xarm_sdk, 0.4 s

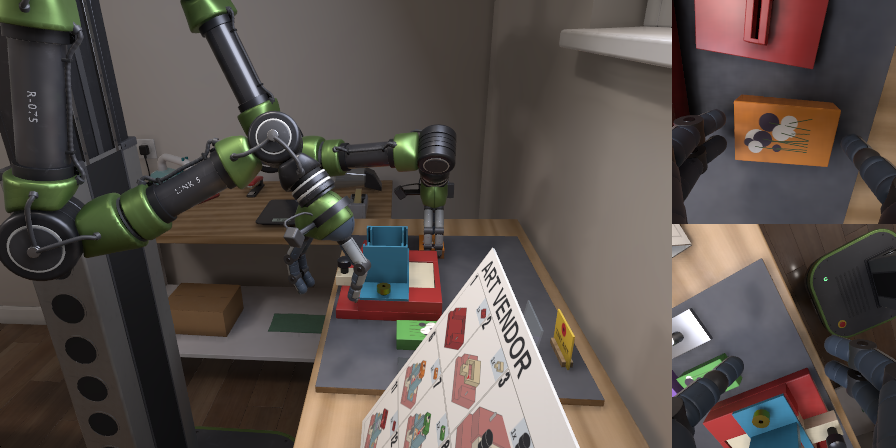R 372 -170 126, 0 0 -100, -93 35 0, 66, tips 0 -42 145, 12 41 147, -12 41 147. L 554 194 40, 0 0 -100, 3 100 0, 95, tips 0 57 146, 12 -55 147, -12 -55 147. Base. Camera 479 -817 506, -13 91 -39, 99 12 -5
right.set_servo_cartesian([372.5, -169.7, 126.1, -179.9, 0.1, -110.8])
right.set_gripper_position(447)
right.move_thumb(0.0, -42.2, 145.3)
right.move_index(11.5, 41.1, 146.8)
right.move_middle(-11.5, 41.1, 146.7)
left.set_servo_cartesian([554.4, 193.8, 40.0, 180.0, -0.2, 178.3])
left.set_gripper_position(638)
left.move_thumb(0.0, 56.6, 145.5)
left.move_index(11.5, -55.1, 146.9)
left.move_middle(-11.5, -55.2, 146.6)
base.move(0.0, 0.0, 0.0)

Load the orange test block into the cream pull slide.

right.set_servo_cartesian([372.6, -169.7, 126.0, -179.9, 0.2, -110.8])
right.set_gripper_position(448)
right.move_thumb(0.0, -42.5, 145.4)
right.move_middle(-11.5, 41.1, 146.6)
left.set_servo_cartesian([555.0, 194.1, 35.8, 180.0, -0.1, 178.3])
left.set_gripper_position(571)
left.move_thumb(0.0, 51.6, 145.5)
left.move_index(11.5, -46.1, 146.9)
left.move_middle(-11.5, -50.2, 146.6)
base.move(-0.1, -0.1, 0.0)
